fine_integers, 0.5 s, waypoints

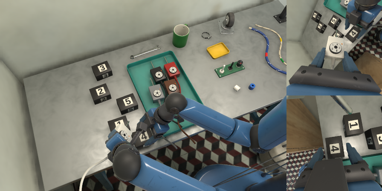R 427 -420 80, 50 -2 -87, -1 -100 2, 77. L 536 -375 235, -2 -57 -82, -42 75 -51, 54. Camera 555 -101 1033, -17 -44 -88, -93 37 0
42657,-41956,7976,30156,-109,8065,7674,53575,-37512,23542,6073,-27949,8762,5440

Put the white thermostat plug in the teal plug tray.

40997,-43283,16249,28125,6412,7644,6674,53115,-37675,23382,6116,-27746,8749,4463
